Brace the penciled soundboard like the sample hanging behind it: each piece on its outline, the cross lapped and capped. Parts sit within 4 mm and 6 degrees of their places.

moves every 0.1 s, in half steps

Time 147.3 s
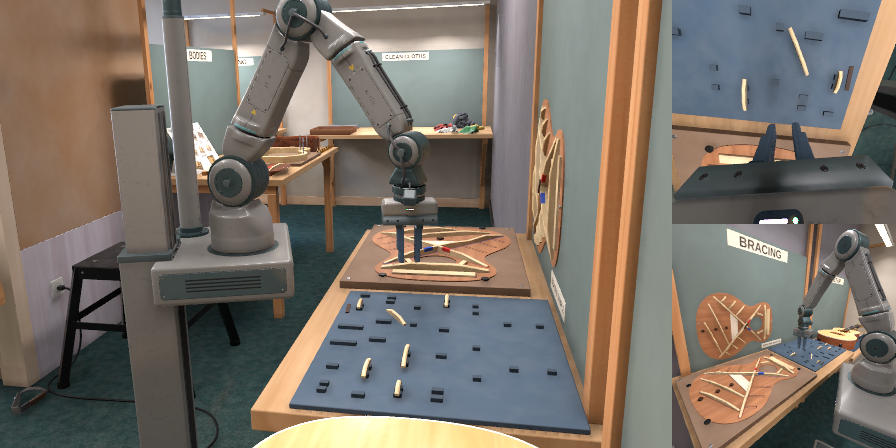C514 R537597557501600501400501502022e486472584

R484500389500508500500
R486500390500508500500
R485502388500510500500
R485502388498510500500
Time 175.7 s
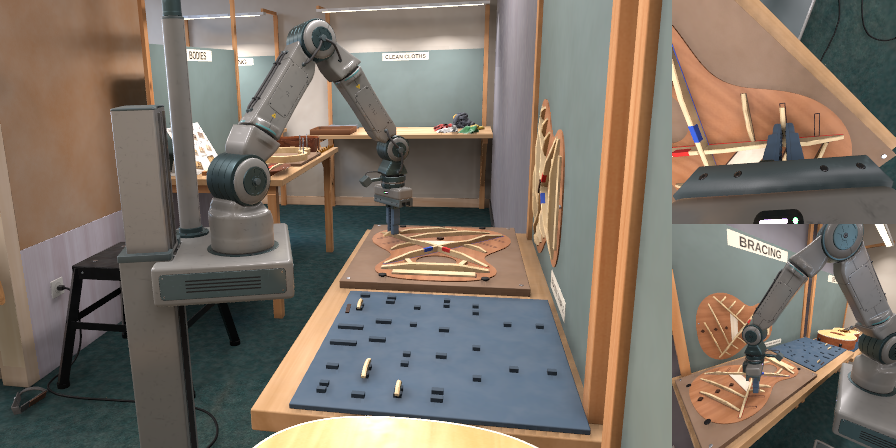C514 R538609661501600500445500584005e487483638

R500524500
R500520500
R500514500
R500510500
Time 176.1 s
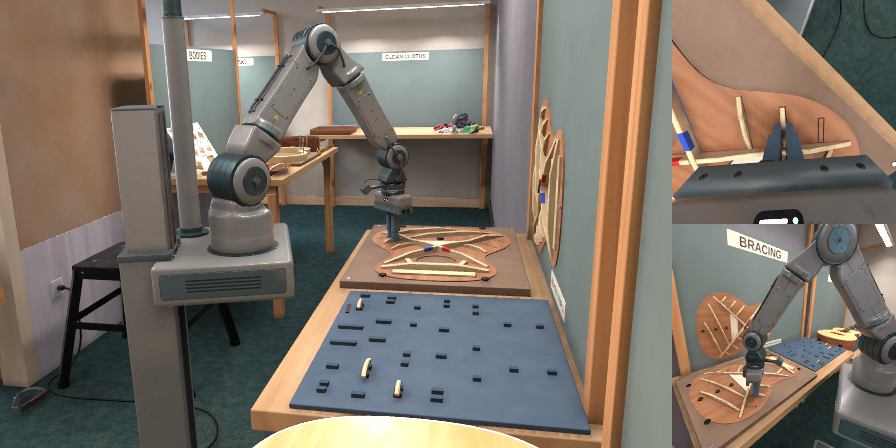C514 R539613661501600500446500584005e489485639

hold
hold
R500502500500500500513
hold
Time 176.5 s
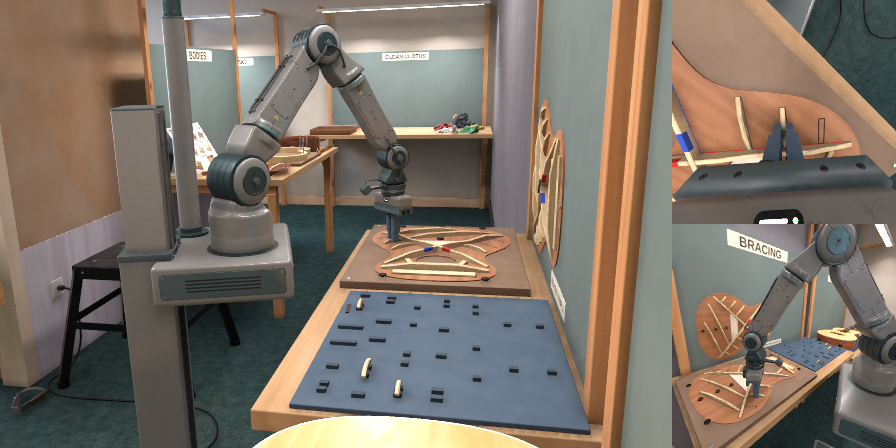C514 R539614661501600500446501584007e490486639

hold
hold
hold
hold
R500480500
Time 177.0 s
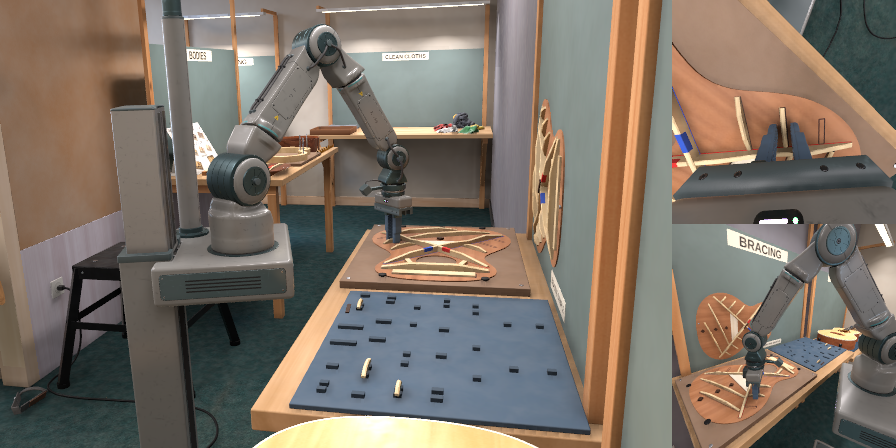C514 R539614661501600500446501584018e490486640

R500460498
R497444488500496500500
R496440474500492500500
R493446448500490500500
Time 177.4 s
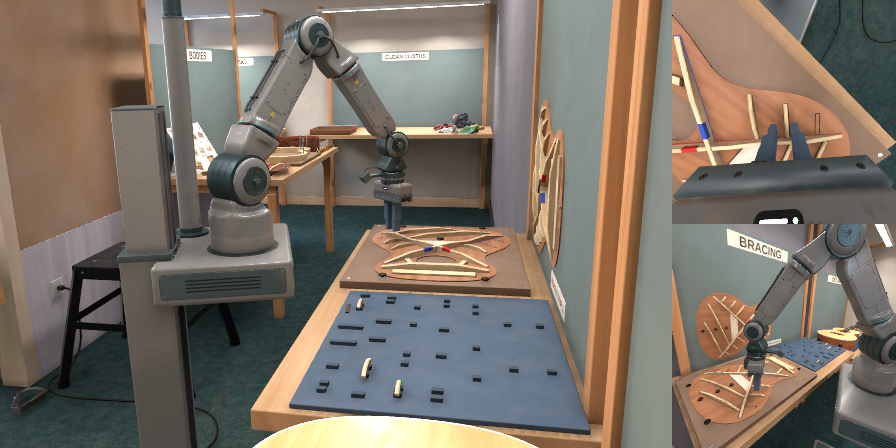C514 R538604659501600500443501582018e485480634

R489458423500490500500
R485472403500488500500
R483482395500486500500
R482492391500486500500
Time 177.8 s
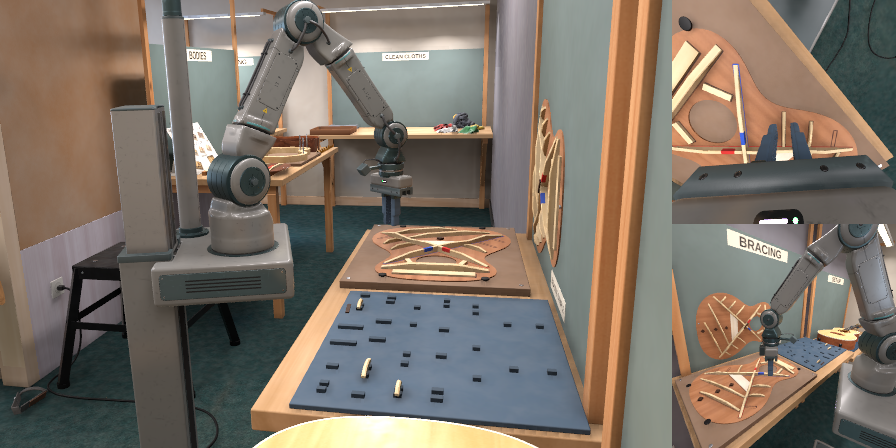C514 R535597640501600501436501577018e480472621

R482498391500486500500
R482500389500486500500
R484500389498486500500
R484500391498488500500
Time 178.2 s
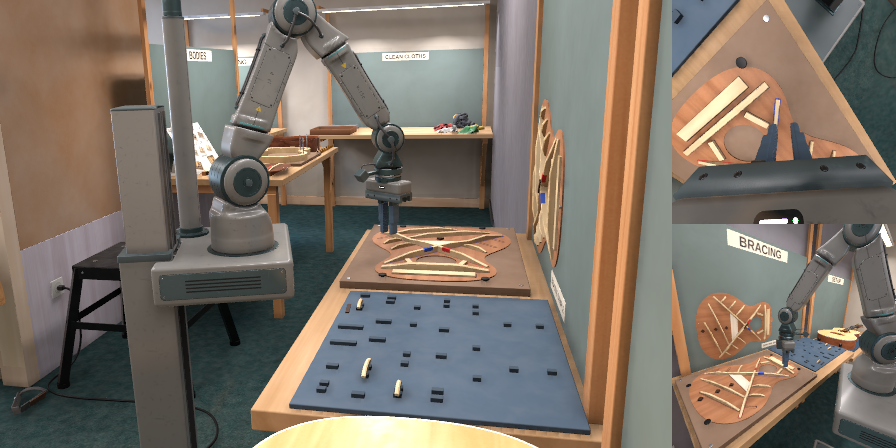C514 R532597616501600501429501570018e477469610

R484500391500488500500
R482500391500486500500
R482500391500486500500e498496466
R484500391500486500500
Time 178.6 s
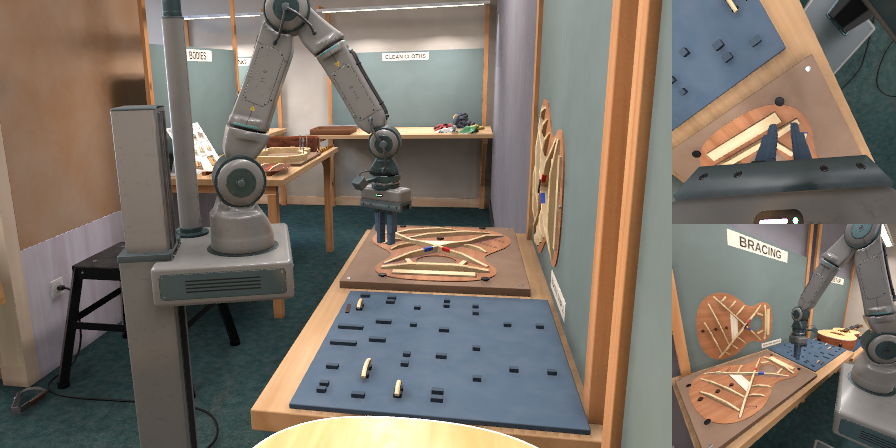C514 R528597593501600501422500563018e476468601

R484500391498486500500
R482502389498486500500
R482500391500486500500
R484500391500486500500
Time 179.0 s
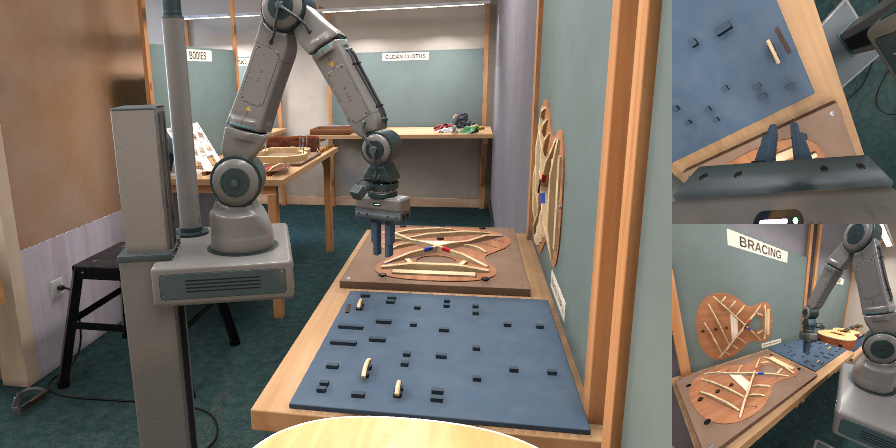C514 R525597572501600501417500555018e477468592

R484502389500486500500
R484502389500486500500
R484500391498486500500
R484500391498488500500
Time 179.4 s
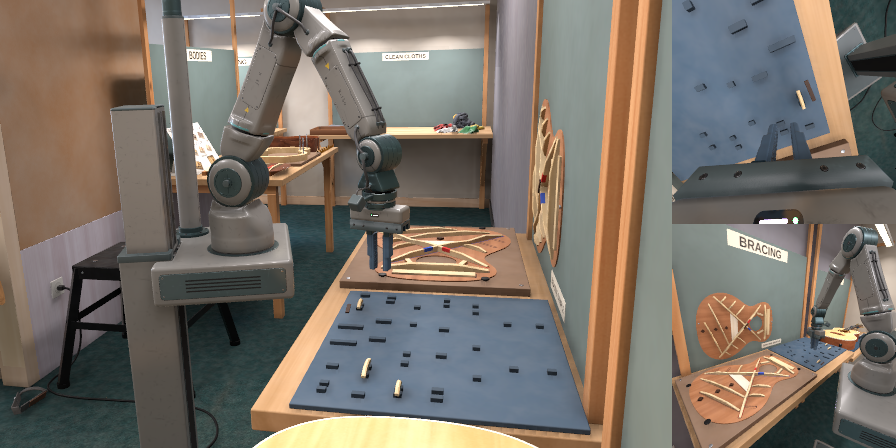C514 R521597545501600501411500546018e480470582

R484502391500488500500e518518453
R484502389500486500500
R484502389500486500500
R484502391500486498500
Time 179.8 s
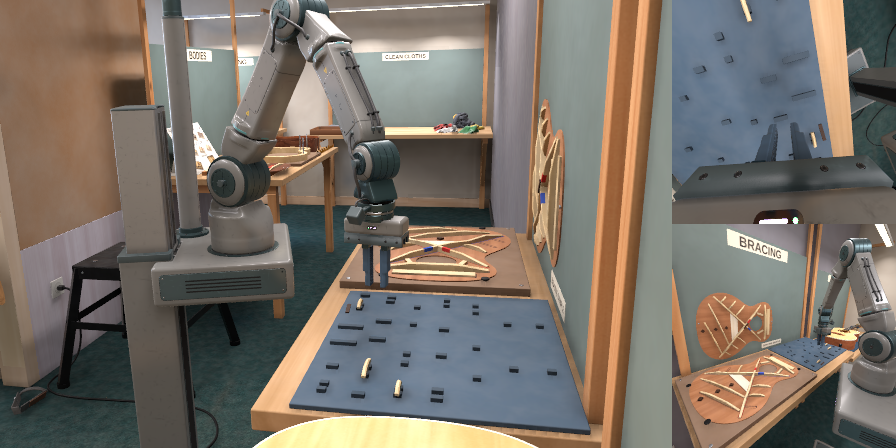C514 R517597521500600501407500537018e484475570

R484502391498486498500
R484502391498486500500
R482504393500488500500
R485508403500488498500
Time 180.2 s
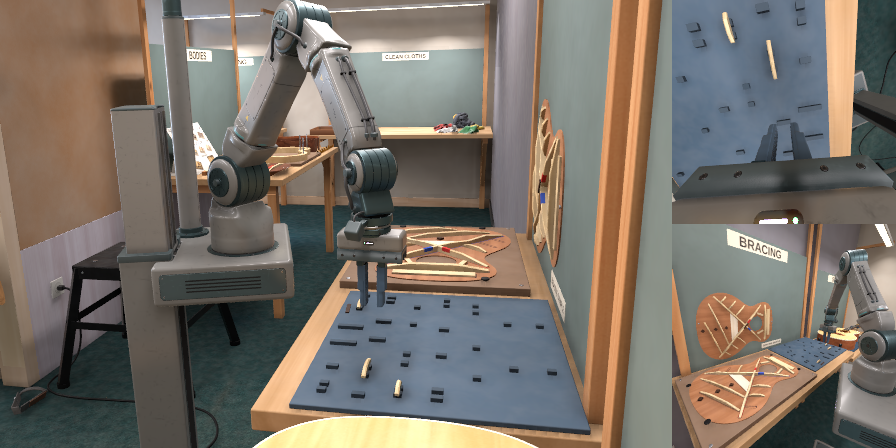C514 R514598498500600501404500527018e485481556

R488510417500490498500
R490510437498492500500e510528463
R494510456498494500500
R498508474
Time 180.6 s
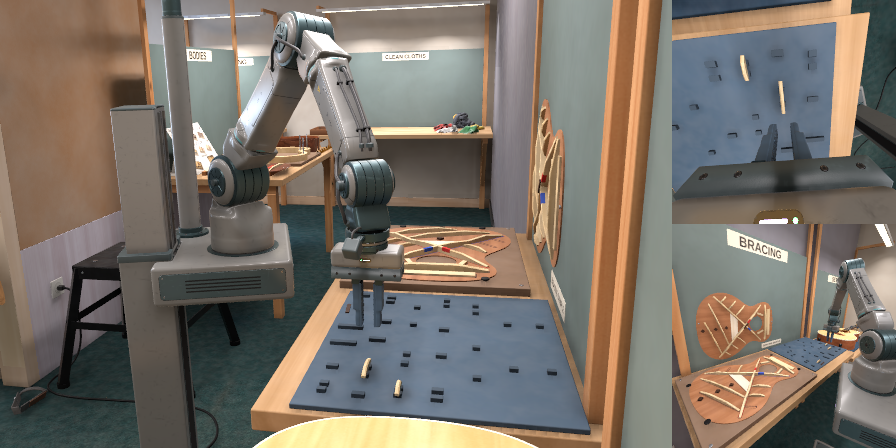C514 R512600484500600501402500521018e487487547

R497504486
hold
R500500500
R500500500
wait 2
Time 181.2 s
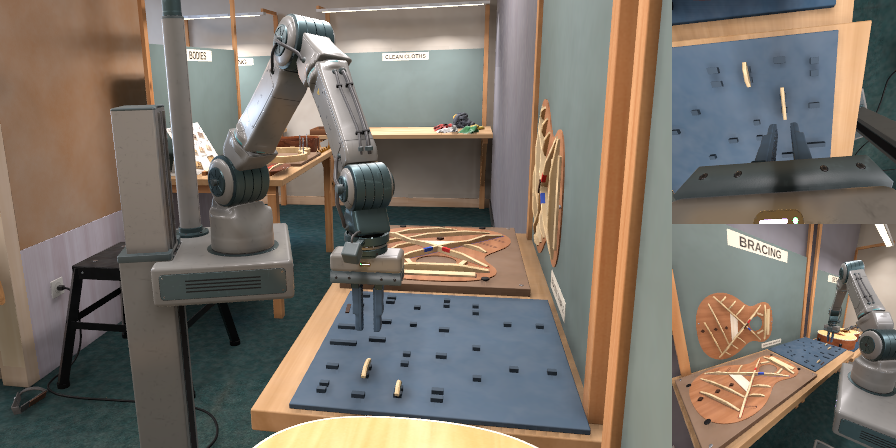C514 R512600482500600500402500521018e487488546

R496512491
R494526483
R495534479
R496534482498498500500
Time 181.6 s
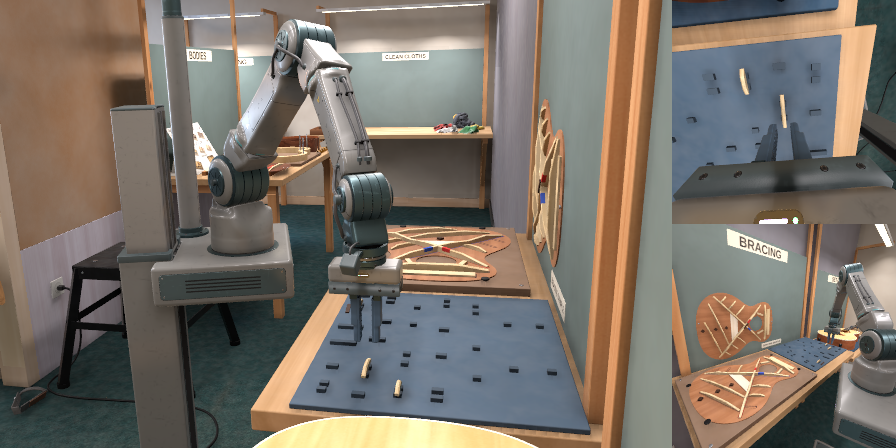C514 R511605479500600500402500521018e487491542

R496534491
R499536494
R500532498
R500526500
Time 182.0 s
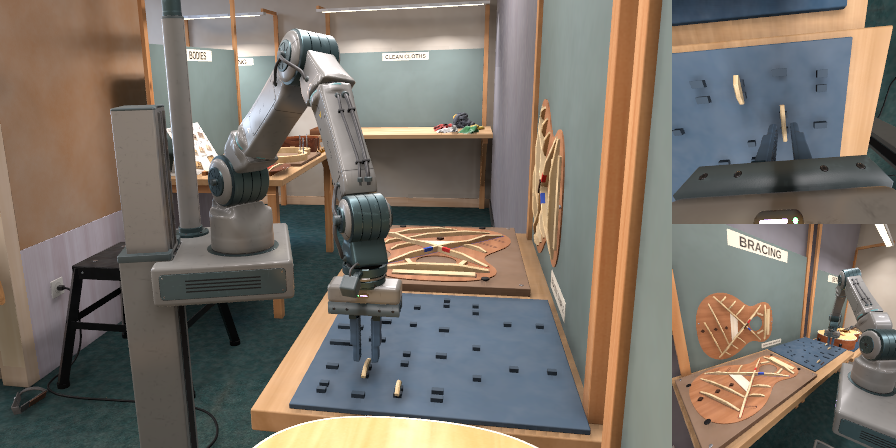C514 R510612477500600500402500520018e489495539

R500516500
R500512500
hold
hold
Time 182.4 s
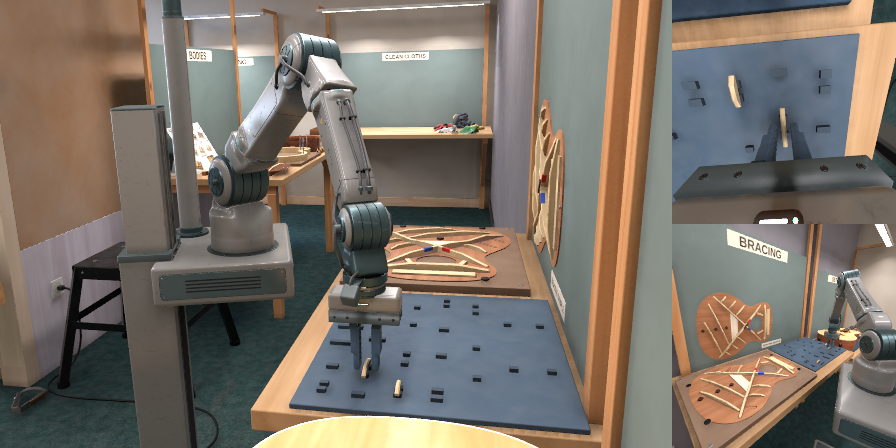C514 R510615477500600500402500520018e489497538

hold
hold
R500500500500500500482
hold
hold
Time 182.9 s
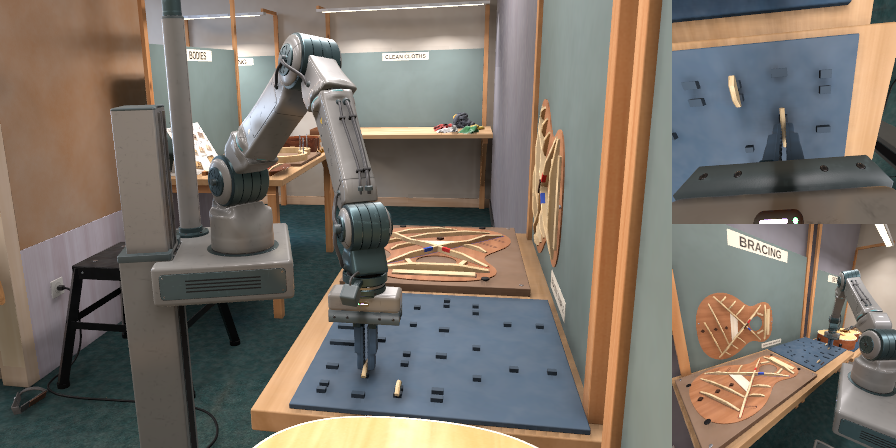C514 R510615477500600499402500520005e489497538

hold
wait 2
R500480500
R500458502
R505444511500498500500
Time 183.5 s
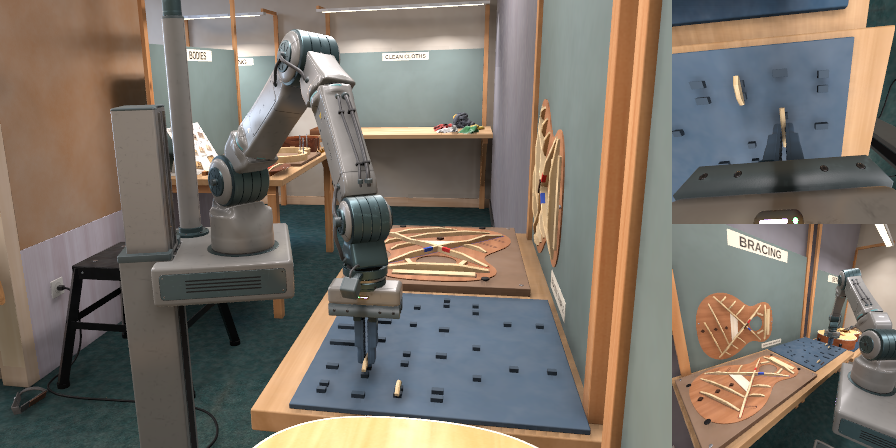C514 R510611477500600499402500520005e488494539

R511442524500494500500
R525446546500490500500
R538456567500490500500e505462558
R546470586500488502500
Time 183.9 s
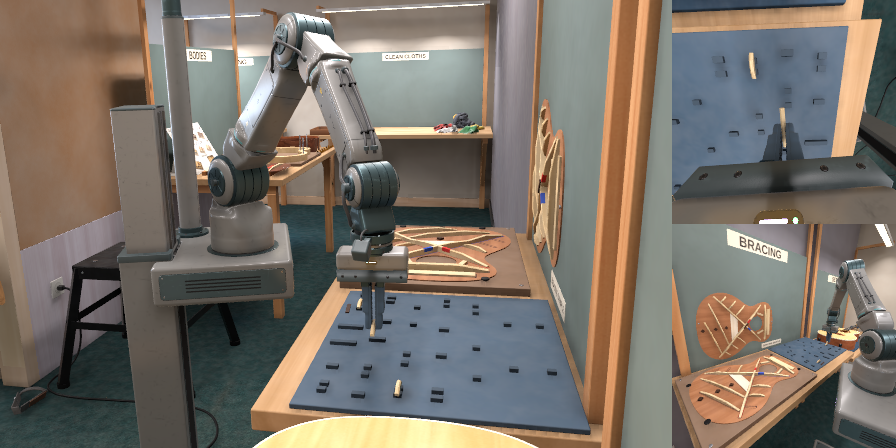C514 R515600486500600499401501514005e487486549

R552482595500488502500
R552492597500488500500
R553496599502488500500
R553498599502486500500
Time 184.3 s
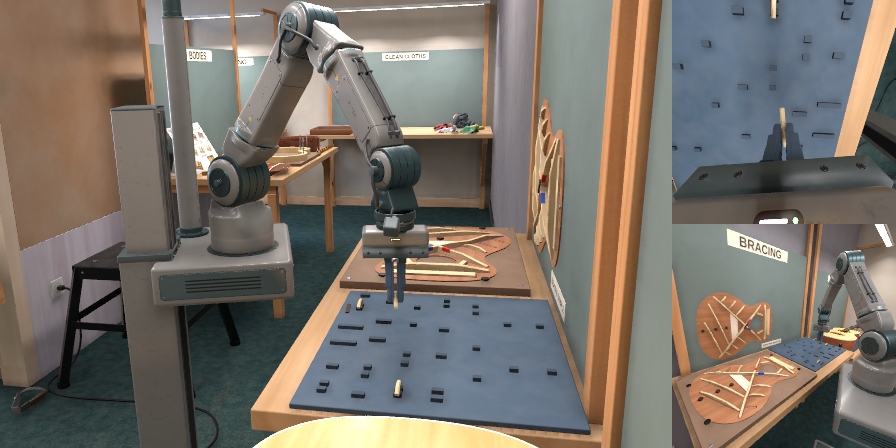C514 R526597507500600499400500505005e489480561

R553500599500486500500
R553500599500488500500
R553498599500488500500
R552498597502488500500
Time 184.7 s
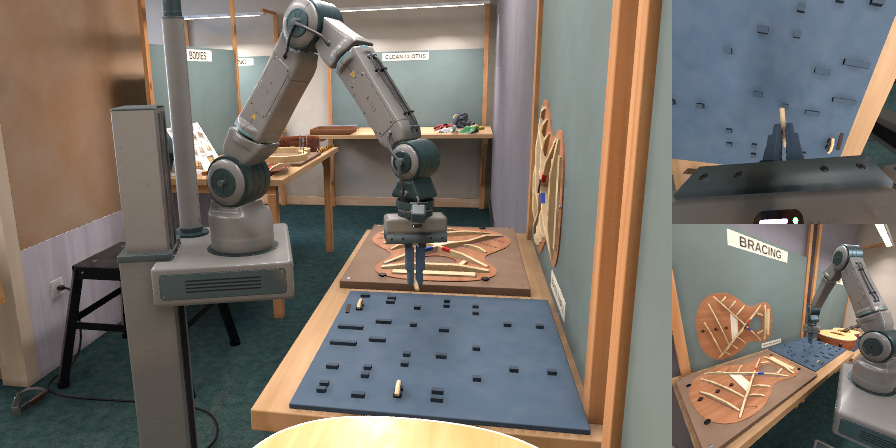C514 R537597528500600499400500496005e491478571

R551500599502486500500e517496548
R553500599500486500500
R555500598500488500500
R553500599500488500500
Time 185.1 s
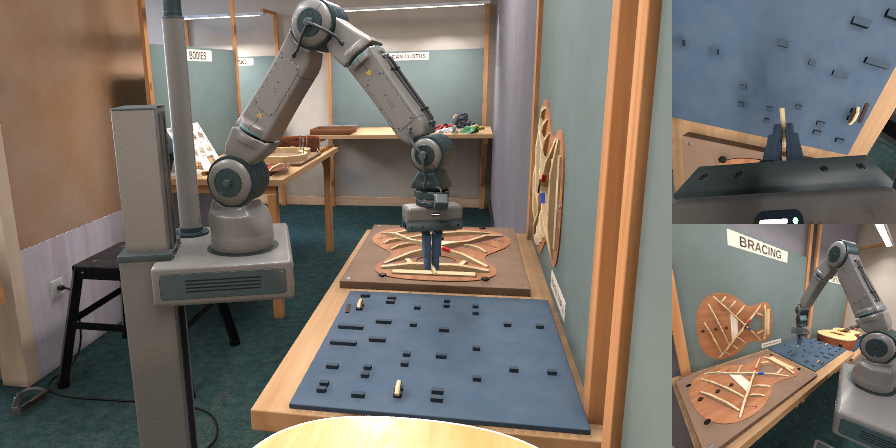C514 R549597550500600499401500486005e494477581

R552500597502488500500
R553498599502488500500
R553500599500486500500
R552500597500486500500
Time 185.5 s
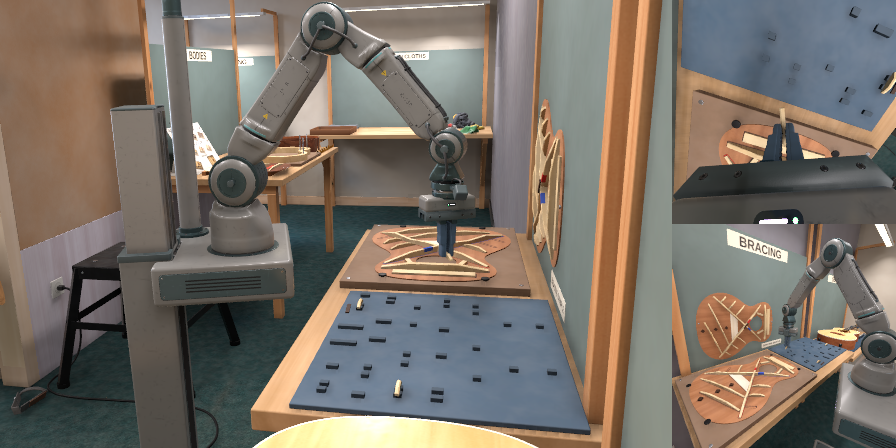C514 R558597568500600500402500478005e498479589

R553500599502488500500
R552500597502488500500
R554500597500488500500
R553500599500488500500e529524547
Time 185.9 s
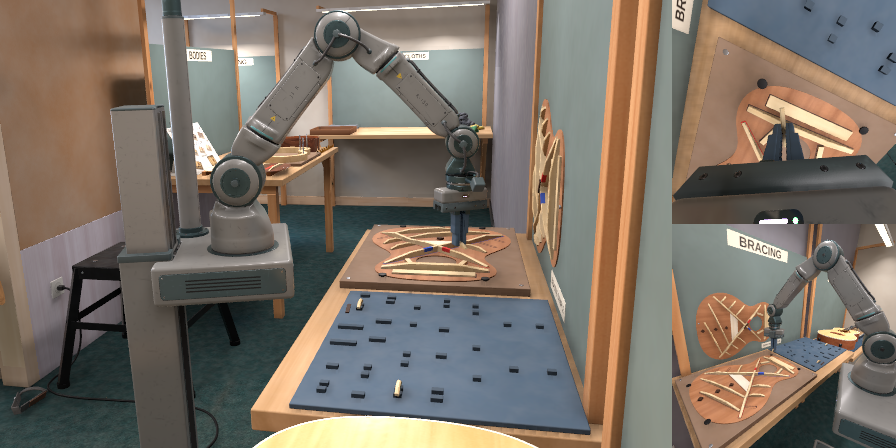C514 R571597592500600500405500468005e504483597

R553500599500486500500e529526549
R553500599500486500500
R554500597502488500500
R554500597502488500500
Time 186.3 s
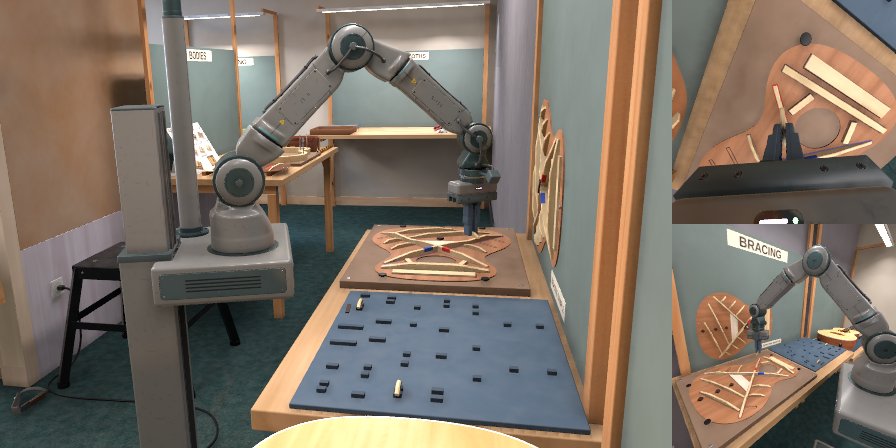C514 R582597613500600500409500459005e510489607

R553502599502488500500
R553506599500488498500
R552512595500488498500
R545520584502488500500
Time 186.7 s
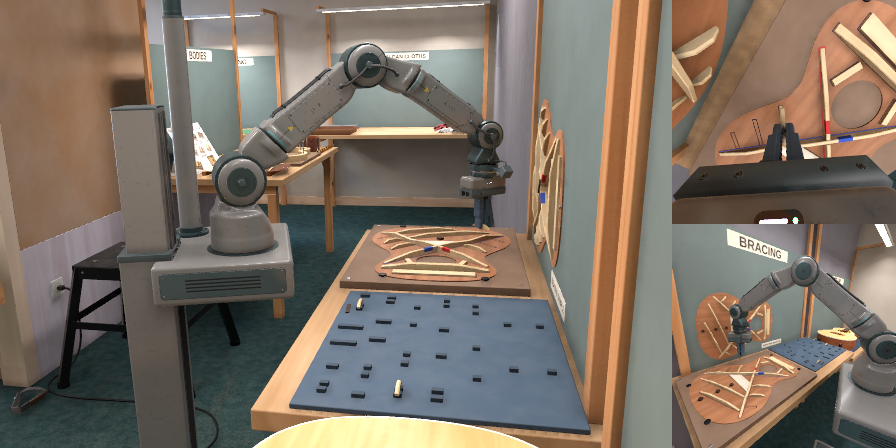C514 R592597632500600500412500452005e517499616

R538528567502490500500
R527528547500492500500
R518522535
R511516520502498498500
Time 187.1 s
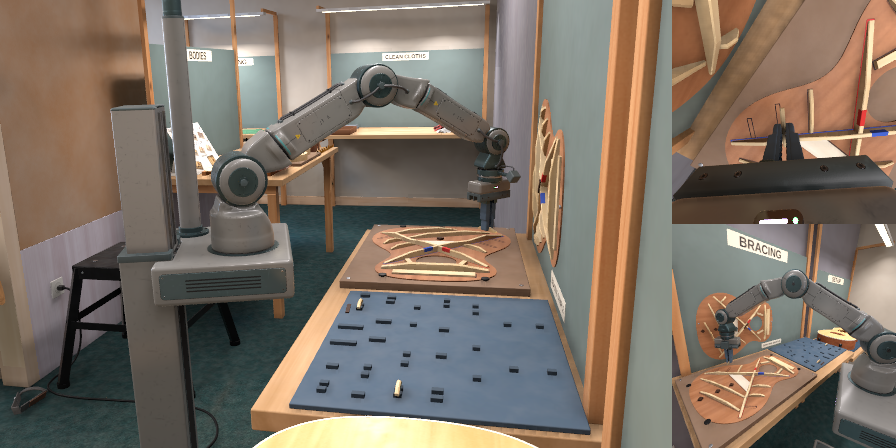C514 R599603646500600500416500446005e523510622

R506510509502498498500
R503504503
hold
hold
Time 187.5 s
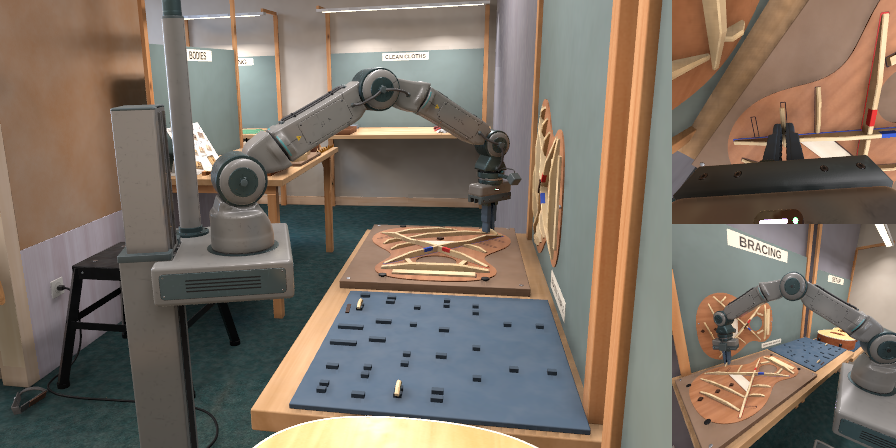C514 R600605647501600501416501445005e524511622

hold
hold
R498512500500500502500
R497522503503500503500
R498528502
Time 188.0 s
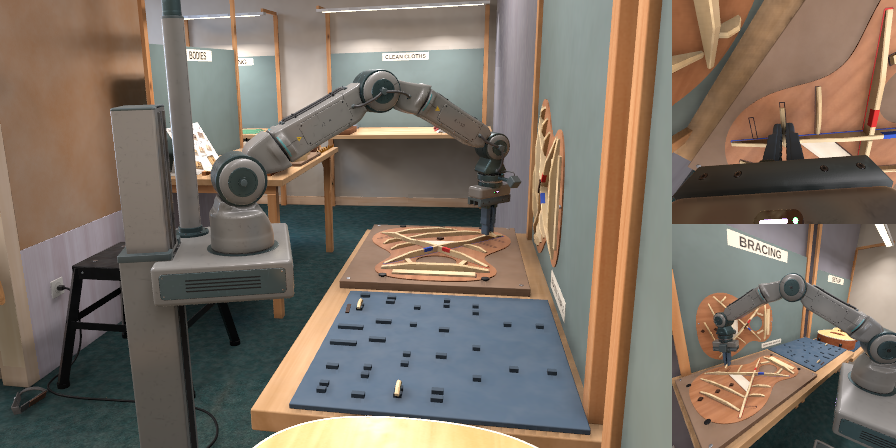C514 R600607648499600501416500445005e525512622

R500528500
R500526498
R500520498
R500512500
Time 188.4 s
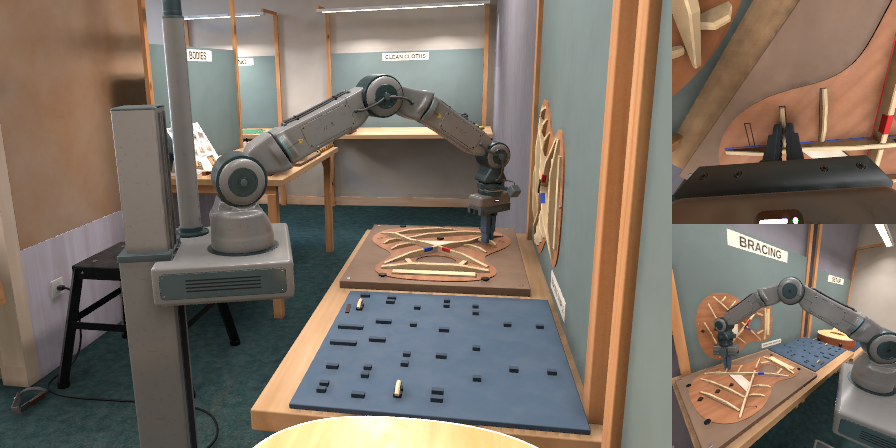C514 R600612648499600502416500445005e526515622

R500510500
hold
hold
R500502500500500500513
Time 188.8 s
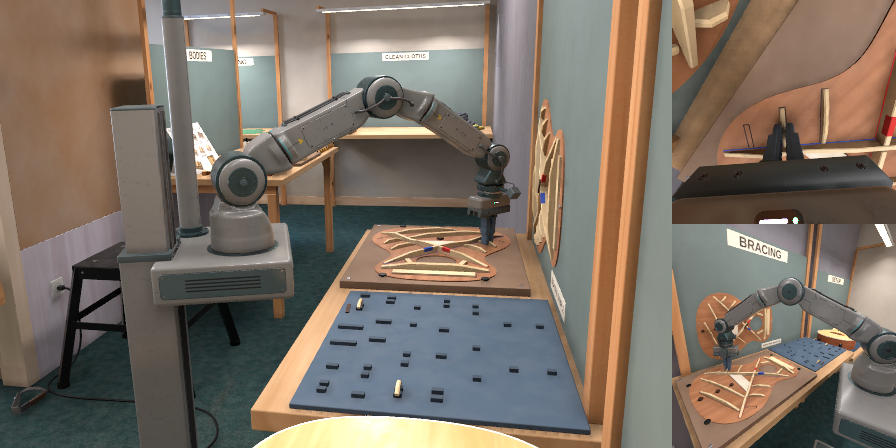C514 R600613648499600502416500445005e526515622

Re497502507
hold
R500500500
hold
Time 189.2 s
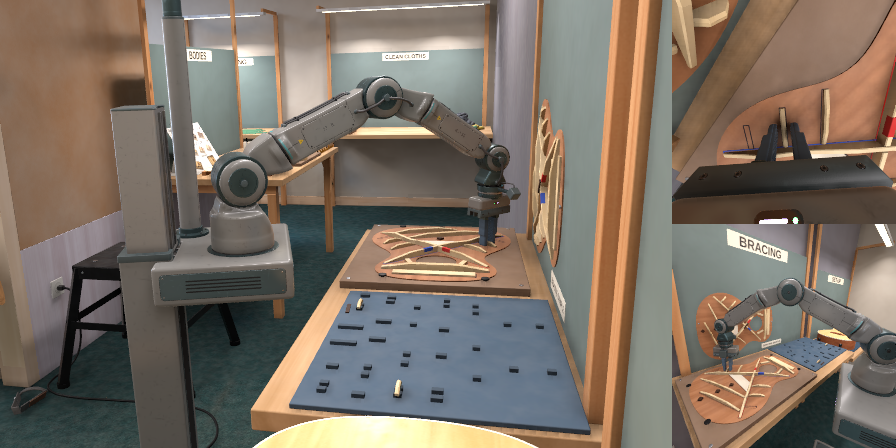C514 R600613648499600502416500445018e526516623

hold
hold
R500480500
R498460498
R490444492500504500500
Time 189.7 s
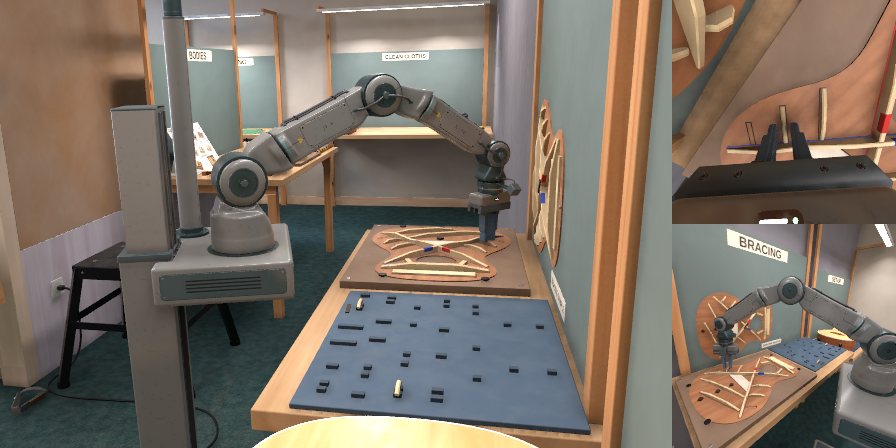C514 R600609648499600502416500445018e525513623

R477442480500508500500
R461448462500512500500
R443458445500516500500
R432472433500518500500
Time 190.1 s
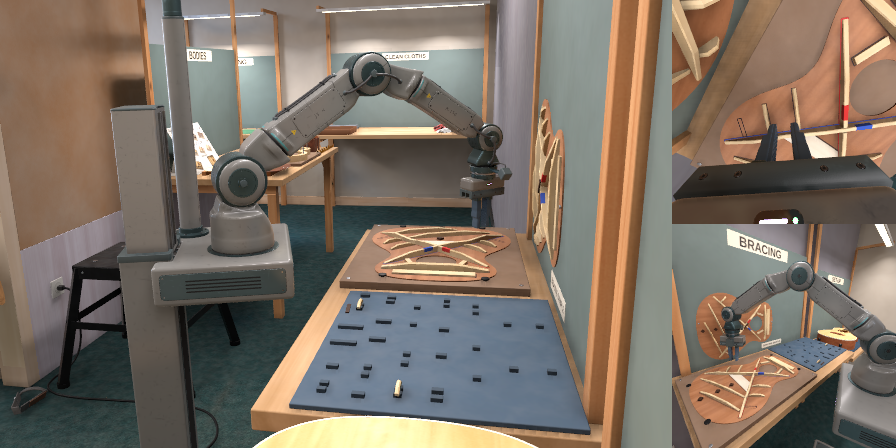C514 R592599640500600502412501453018e517500618

R426482426500518500500
R426492424498518500500
R424496425498518502500e454448475
R424498425498516502500
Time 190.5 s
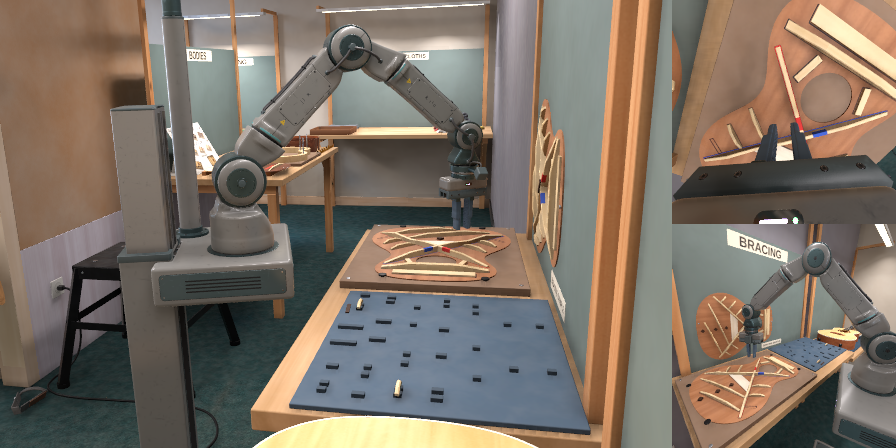C514 R576597624500600502406501465018e507487612

R426500424498518500500
R425500422500518500500
R427500422500518500500
R428498424498518500500
